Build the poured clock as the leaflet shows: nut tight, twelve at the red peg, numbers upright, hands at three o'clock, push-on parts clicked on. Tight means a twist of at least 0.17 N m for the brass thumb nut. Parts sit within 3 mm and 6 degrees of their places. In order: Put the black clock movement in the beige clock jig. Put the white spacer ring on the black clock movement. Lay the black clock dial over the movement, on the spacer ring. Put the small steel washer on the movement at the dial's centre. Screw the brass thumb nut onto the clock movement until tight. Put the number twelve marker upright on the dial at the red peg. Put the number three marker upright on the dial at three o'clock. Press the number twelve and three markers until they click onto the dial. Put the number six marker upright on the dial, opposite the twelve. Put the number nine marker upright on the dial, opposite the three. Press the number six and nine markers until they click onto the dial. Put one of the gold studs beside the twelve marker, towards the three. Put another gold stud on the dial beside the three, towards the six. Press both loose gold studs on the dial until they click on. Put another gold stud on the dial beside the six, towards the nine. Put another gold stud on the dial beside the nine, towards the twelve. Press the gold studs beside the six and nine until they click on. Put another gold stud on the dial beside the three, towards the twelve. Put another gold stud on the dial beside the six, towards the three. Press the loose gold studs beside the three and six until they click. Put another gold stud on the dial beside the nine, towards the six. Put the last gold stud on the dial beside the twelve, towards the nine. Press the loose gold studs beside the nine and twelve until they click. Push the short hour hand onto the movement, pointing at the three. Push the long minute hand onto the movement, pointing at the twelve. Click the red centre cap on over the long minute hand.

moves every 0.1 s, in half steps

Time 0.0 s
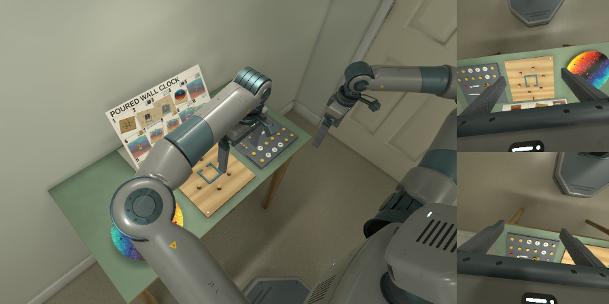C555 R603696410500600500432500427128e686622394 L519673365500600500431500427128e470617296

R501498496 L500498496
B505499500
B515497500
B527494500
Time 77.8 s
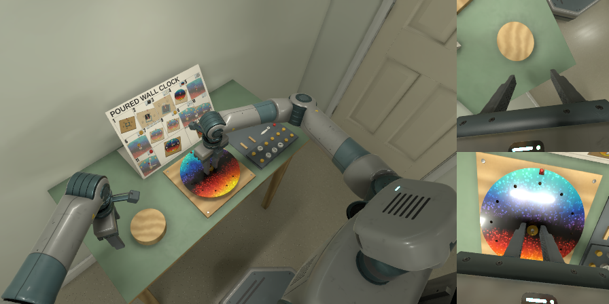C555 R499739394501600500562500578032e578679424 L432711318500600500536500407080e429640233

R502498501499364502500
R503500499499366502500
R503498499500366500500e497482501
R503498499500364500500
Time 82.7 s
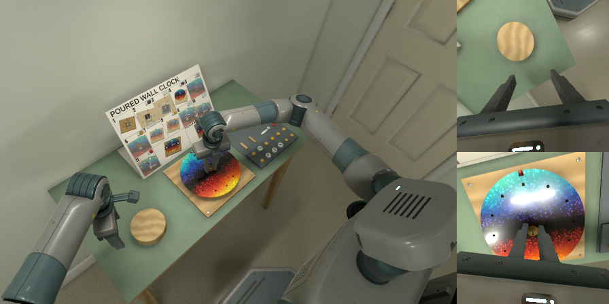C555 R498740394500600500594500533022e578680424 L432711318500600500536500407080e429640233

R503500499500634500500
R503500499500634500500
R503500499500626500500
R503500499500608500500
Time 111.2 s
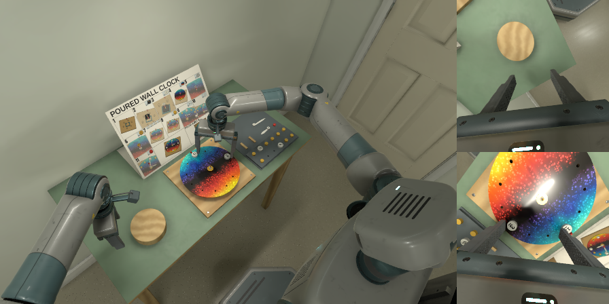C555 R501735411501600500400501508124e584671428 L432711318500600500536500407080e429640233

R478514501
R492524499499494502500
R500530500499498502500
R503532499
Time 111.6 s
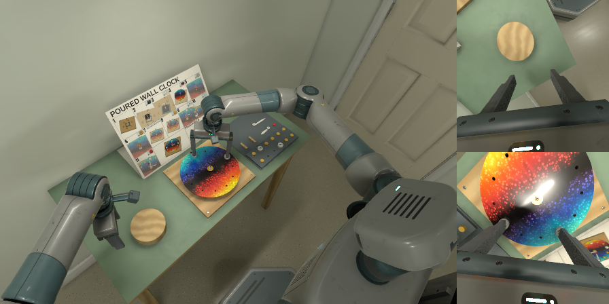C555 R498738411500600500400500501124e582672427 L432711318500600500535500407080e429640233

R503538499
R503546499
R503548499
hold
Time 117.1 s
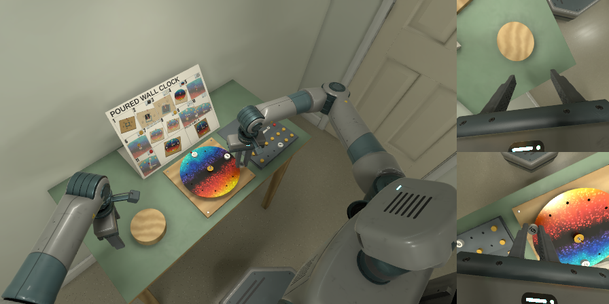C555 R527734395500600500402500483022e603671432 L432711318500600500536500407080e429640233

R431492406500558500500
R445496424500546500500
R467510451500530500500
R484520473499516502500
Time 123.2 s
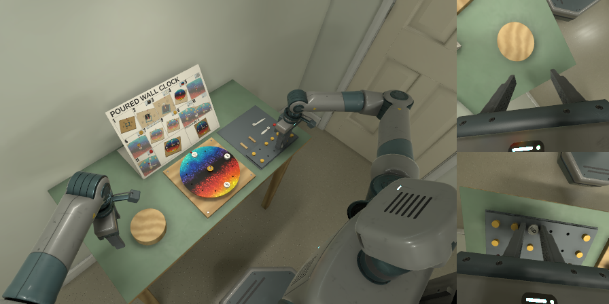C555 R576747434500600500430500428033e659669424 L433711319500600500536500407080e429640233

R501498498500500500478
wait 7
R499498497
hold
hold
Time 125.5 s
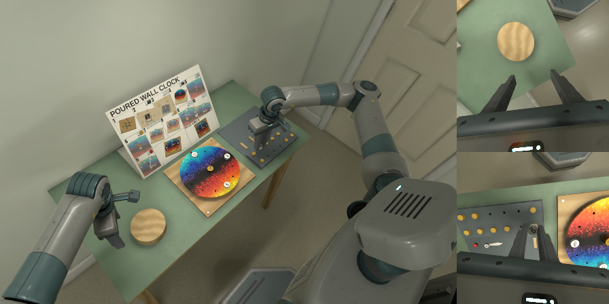C555 R545730417501600500413501451022e631667432 L432711319500600500536500407080e429640233

R392490434500532500500
R391488436499532502500
R391488436499530502500
R392488434499530502500
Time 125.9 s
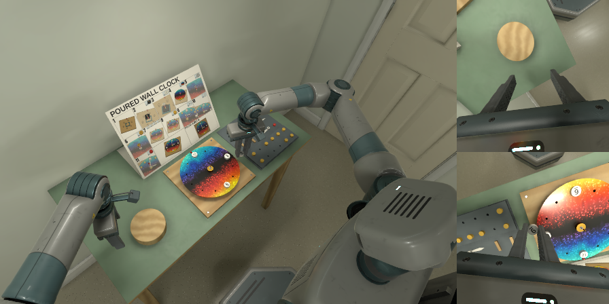C555 R526728406501600500405501469022e609668433 L432711318500600500536500407080e429640233

R390488434499530502500
R390488434501532503500e373498474
R390490434502532501500e375494468
R392490434502530501500
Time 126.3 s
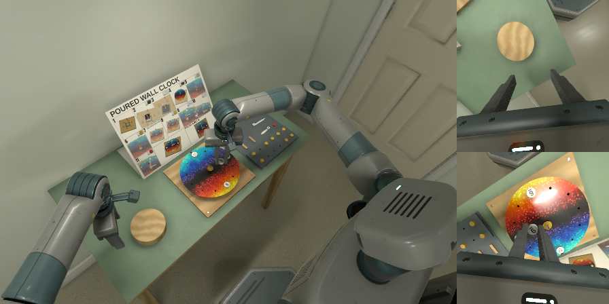C555 R506727394501600500401501488022e586668429 L432711318500600500536500407080e429640233

R394490435499530502500
R395490437499530502500
R400498441499530502500
R420520451501524503500
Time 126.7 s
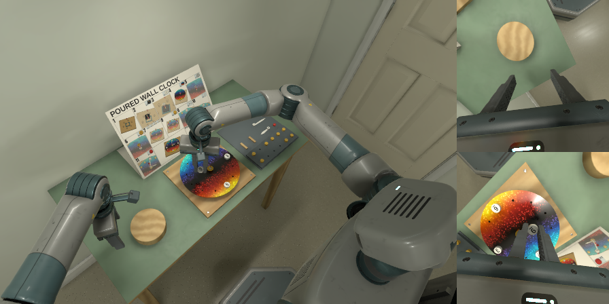C555 R487726383501600499400501507022e566667420 L432711318500600500536500407080e429640233

R442544466501516503500
R471554481501508503500
R489548494
R500530500
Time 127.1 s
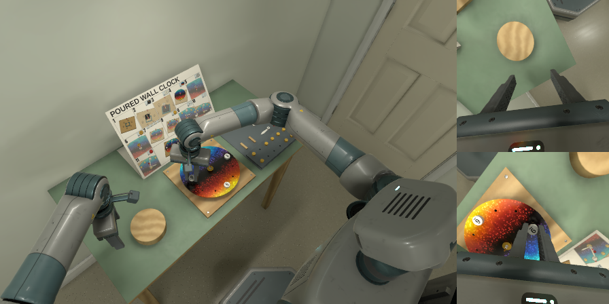C555 R481735380501600500401501512022e558671416 L432711318500600500536500407080e429640233

hold
R503502499
hold
hold
hold
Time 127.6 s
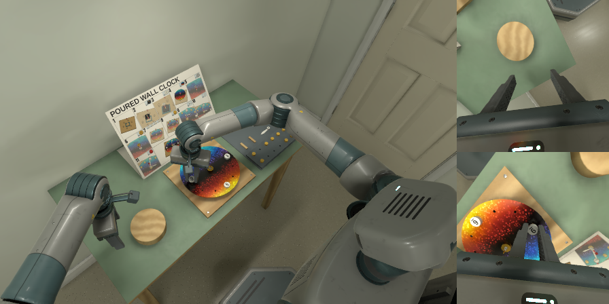C555 R481736380500600500401500512022e559673416 L432711318500600500536500407080e429640233

hold
R504498501
R506498502
hold
R504498501
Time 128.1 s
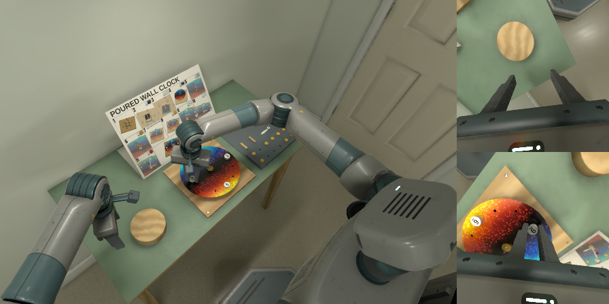C555 R482736380500600500401500512022e559673416 L432711318500600500536500407080e429640233

hold
hold
R502502490
R501506481
R501510481
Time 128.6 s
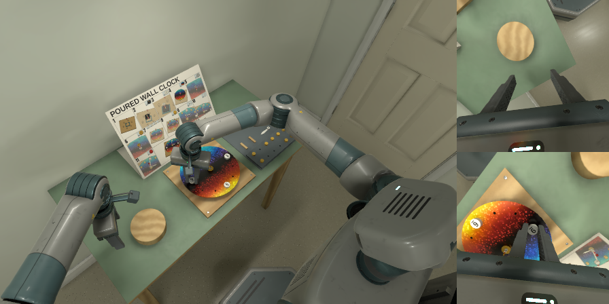C555 R482737378500600500401500512022e558673415 L432711318500600500536500407080e429640233

R500510487
R501514496
R503514499
R504512501
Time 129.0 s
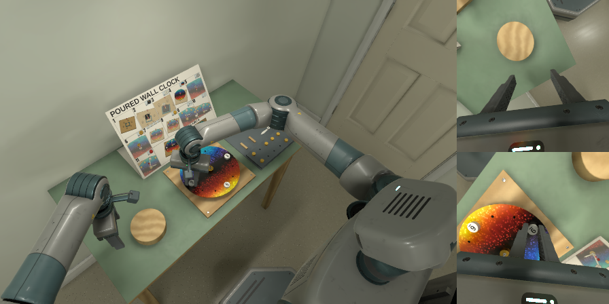C555 R481739377500600500401500512022e558674415 L432711318500600500536500407080e429640233

hold
hold
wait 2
R503498499500500500511
hold
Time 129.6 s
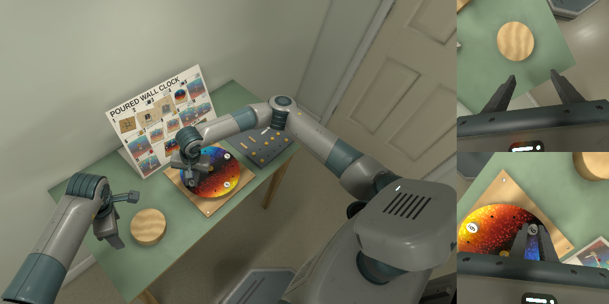C555 R481740378500600500401500512026e558675415 L432711318500600500536500407080e429640233

hold
hold
hold
R502486501
R504474500500500500540
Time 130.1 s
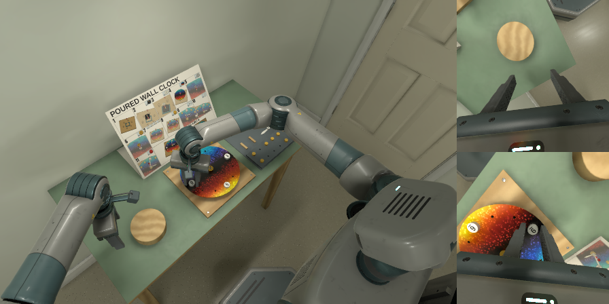C555 R481740377500600500401500512033e558675415 L432711318500600500536500407080e429640233

R517470500500498500540
R536476501500494500540
R561484502500488500540
R580492502500484500540
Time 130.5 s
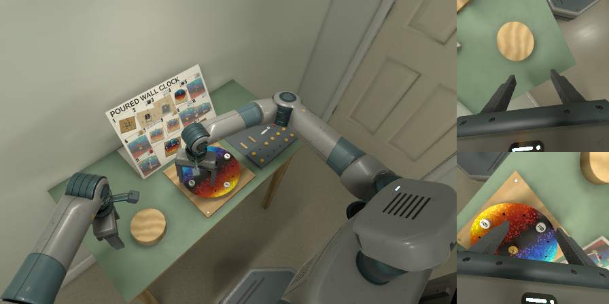C555 R486735378500600500400500509107e561672417 L432711318500600500536500407080e429640233

R579500500500486500517
R565508498498490499500
R539518499498494499500
R517526500
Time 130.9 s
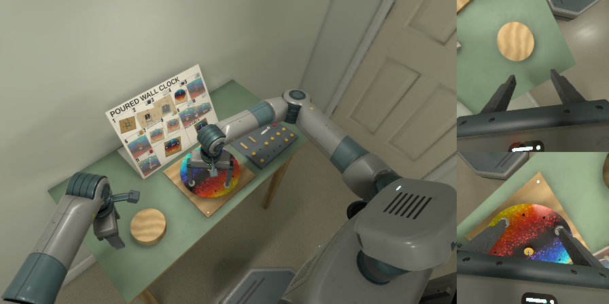C555 R498737378500600500400500501124e570674422 L432711318500600500536500407080e429640233

R504530500
R503528499
R503538499
R502546501
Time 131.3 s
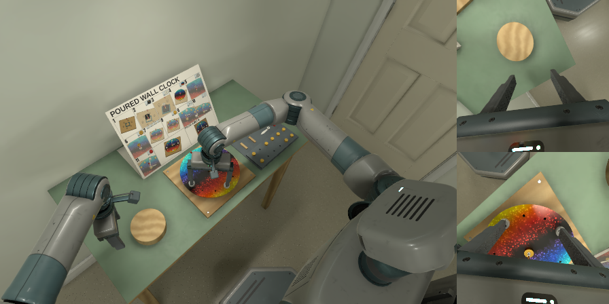C555 R498738377500600500400500501124e571675422 L433711318500600500536500407080e429640233

R502546501
hold
hold
R502530501
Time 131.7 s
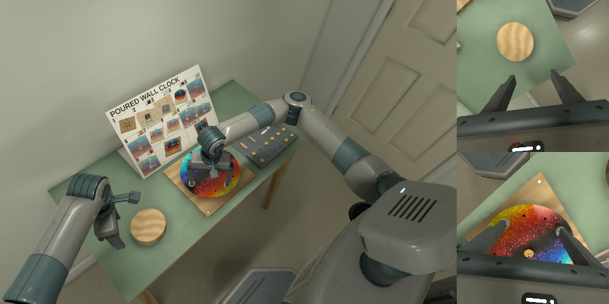C555 R498738378500600500400500501124e570675422 L433711318500600500535500407080e428640234

R504510501
R509474503500502500500
R518440509500504500460
R542424524500512500460
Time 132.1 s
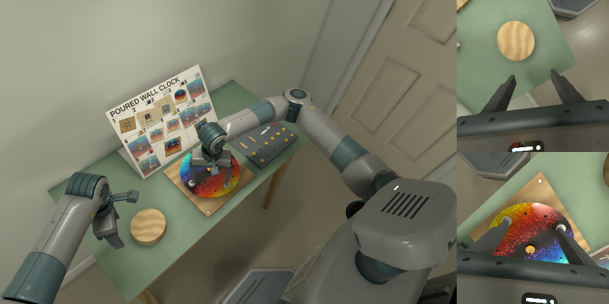C555 R499733379500600500400500502094e571673423 L432712319500600500536500407080e429640233

R569436538500518500460
R593470554500524500460
R606494565500528500460
R613510570501530498474
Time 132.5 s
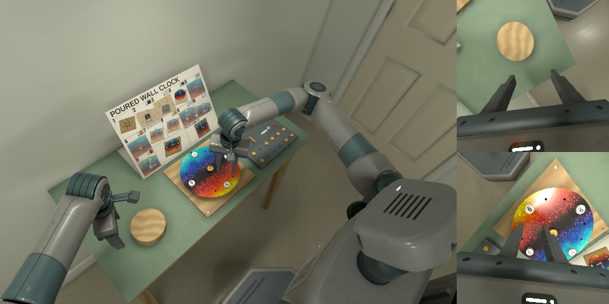C555 R515728388500600500401500517029e587669429 L432711318500600500536500407080e429640233

R613514570501530498500
R613512570501530498500e633500520
R613512570500530500500e636498512
R613512568500530500500e633494505
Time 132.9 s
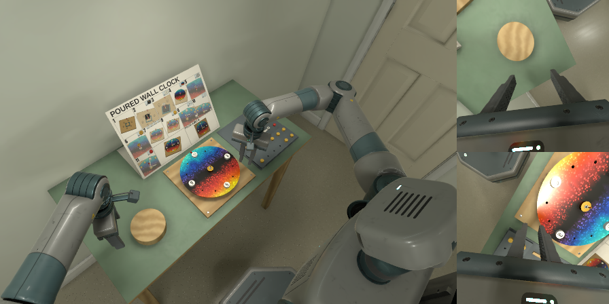C555 R533730399500600500406500533025e611669433 L432711318500600500536500407080e429640233

R610516566500530500500
R595520559501526498500
R578528548499522497500
R551538530
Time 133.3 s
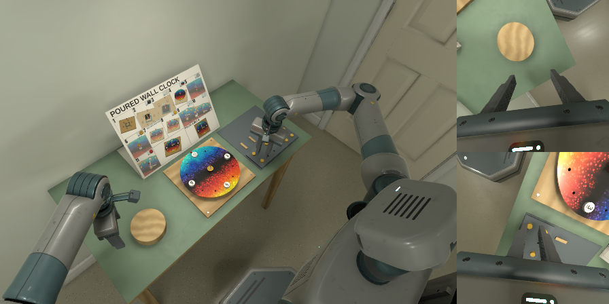C555 R551734411500600500413500549025e632669432 L433711318500600500536500407080e429640233

R525540514500508500500
R507530503
hold
hold
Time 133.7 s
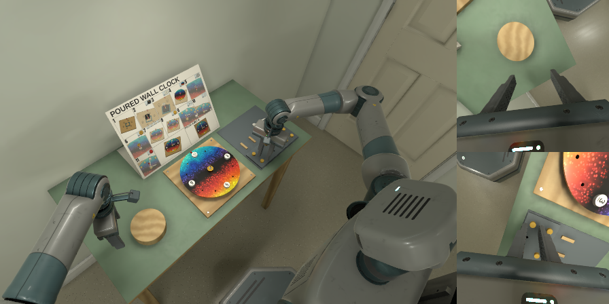C555 R553739412500600500414500551025e636672431 L432711319500600500536500407080e429640233

hold
hold
hold
R499498497
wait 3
R501514496
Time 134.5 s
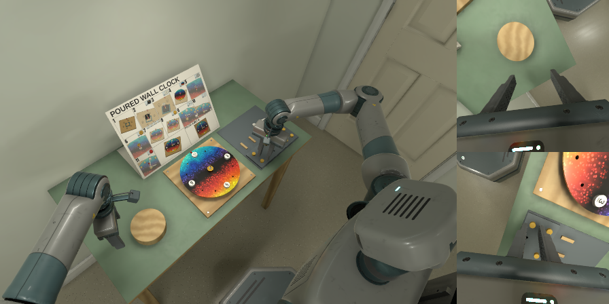C555 R553739412500600500414500551025e636672431 L432711319500600500536500407080e429640233

R501530496
R501540496
R501536498
R501522498
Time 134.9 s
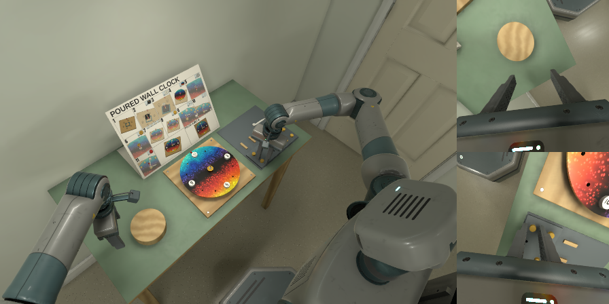C555 R553745412500600500414500551025e636674430 L432711319500600500536500407080e429640233

hold
hold
R501500498500500500481
hold
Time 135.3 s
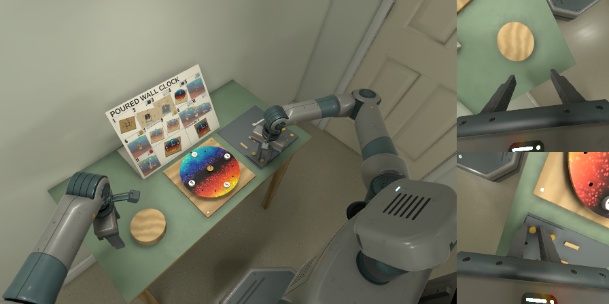C555 R553746412500600500414500551015e636675430 L432711318500600500536500407080e429640233

hold
hold
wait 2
R503482499
R498464499
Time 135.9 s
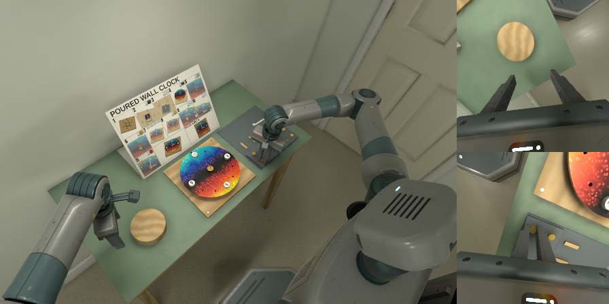C555 R553745412500600500414500551014e636675430 L432711319500600500536500407080e429640233

R482440502
R458432504e453474510
R424444508e419478512
R394464510
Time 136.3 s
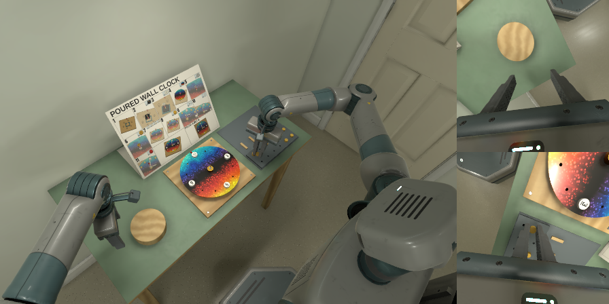C555 R544735413500600499414500551014e629671432 L433711318500600500536500407080e429640233

R376480512
R370486511
R370488511
R370488511
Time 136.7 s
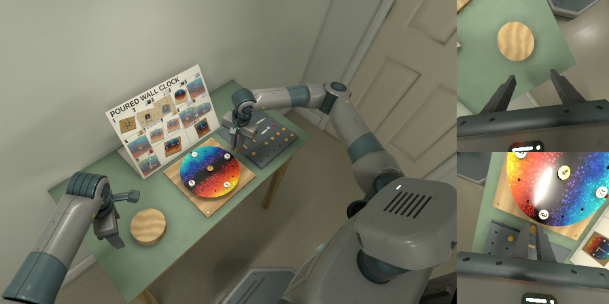C555 R521733415501600499414501551014e607671432 L432711319500600500536500407080e429640233

R369488513
R371488514
R384494512
R407502510
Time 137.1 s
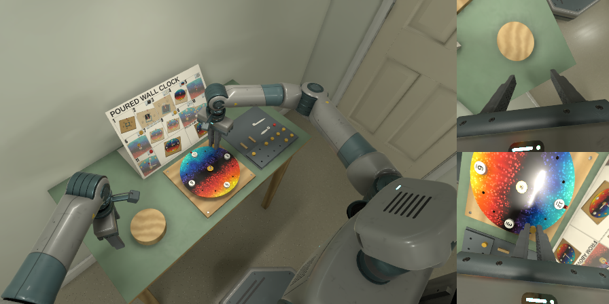C555 R499732418501600499414502551014e585670428 L432711318500600500536500407080e429640233

R440516506
R471528504
R492526504
hold
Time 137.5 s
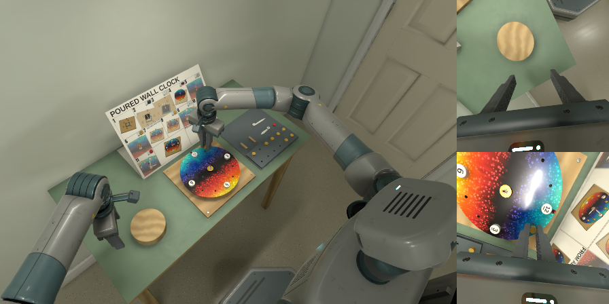C555 R493736418500600500414500551014e578671425 L432711318500600500536500407080e429640233

R502502501
hold
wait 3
R504498500
hold
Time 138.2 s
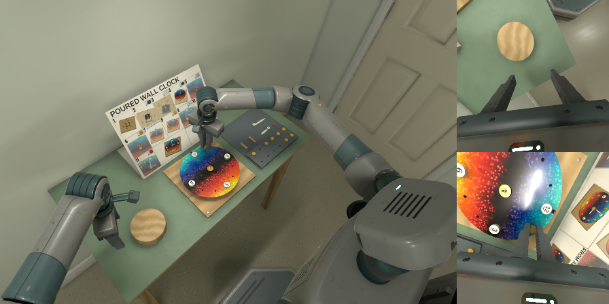C555 R493736418500600500414500551014e578672425 L432711318500600500536500407080e429640233

hold
hold
R500504494
R496508488
R496512488
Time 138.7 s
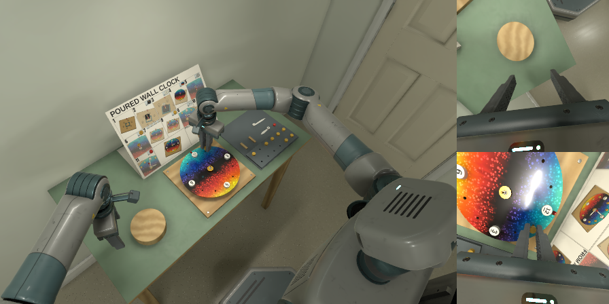C555 R493737417500600500414500551014e578672425 L432711318500600500536500407080e429640233

R498510495
R503512499
R502514501
hold
